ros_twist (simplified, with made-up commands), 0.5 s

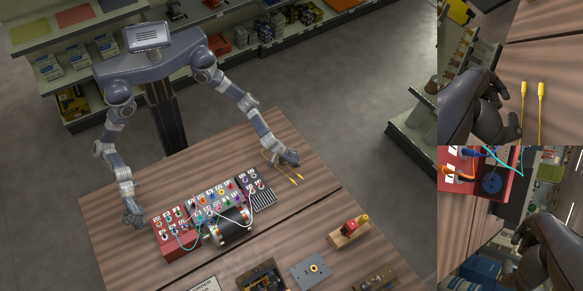R 549 -403 200, 52 -67 -53, 79 61 0, 14, tips 17 26 106, 17 68 108, 6 43 74, -10 40 66, -21 39 59. L 580 408 91, -9 8 -99, -68 -73 0, 11, tips 17 -28 106, 18 -66 107, 6 -43 74, -10 -41 66, -21 -39 60. Base. Camera 1184 -221 1587, -50 21 -84, 46 88 -5

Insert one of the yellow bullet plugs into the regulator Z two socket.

right_twist: {linear: {x: -0.003, y: -0.021, z: 0.001}, angular: {x: 0.01, y: 0.00, z: -0.06}}
right_gripper: {position: 0.015}
right_thumb: {thumb_x: 0.000, thumb_y: 0.000, thumb_z: 0.000}
right_index: {index_x: 0.000, index_y: 0.000, index_z: 0.000}
right_middle: {middle_x: 0.000, middle_y: 0.000, middle_z: 0.000}
right_ring: {ring_x: 0.000, ring_y: 0.000, ring_z: 0.000}
right_little: {little_x: 0.000, little_y: 0.000, little_z: 0.000}
left_twist: {linear: {x: 0.013, y: -0.002, z: -0.054}, angular: {x: -0.26, y: -0.49, z: 0.91}}
left_gripper: {position: 0.011}
left_thumb: {thumb_x: 0.000, thumb_y: 0.000, thumb_z: 0.000}
left_index: {index_x: 0.000, index_y: 0.000, index_z: 0.000}
left_middle: {middle_x: 0.000, middle_y: 0.000, middle_z: 0.000}
left_ring: {ring_x: 0.000, ring_y: 0.000, ring_z: 0.000}
left_little: {little_x: 0.000, little_y: 0.000, little_z: 0.000}
cmd_vel: {linear: {x: 0.000, y: 0.000}, angular: {z: 0.000}}
